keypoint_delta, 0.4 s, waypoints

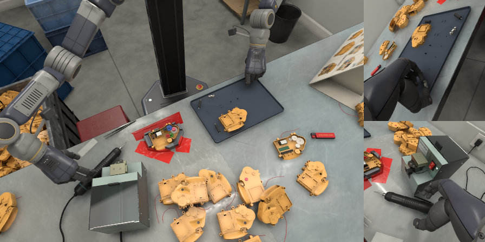R -337 656 236, 12 95 28, 73 10 -68, 60, tips 15 10 124, 23 84 125, 6 85 125, -10 40 66, -21 39 60. L 242 725 627, 0 100 3, 12 -3 99, 9, tips 17 -30 107, 18 -63 108, 7 -43 66, -9 -40 59, -21 -40 53. Base. Camera 738, -4 86 51, 100 4 0

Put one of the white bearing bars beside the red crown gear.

R499501499497499503504500499t500500500i501500501m500500500r500500500l500500500 L475469480499500491501500508t500496498i501506497m500500498r500500500l500499498 B500500500
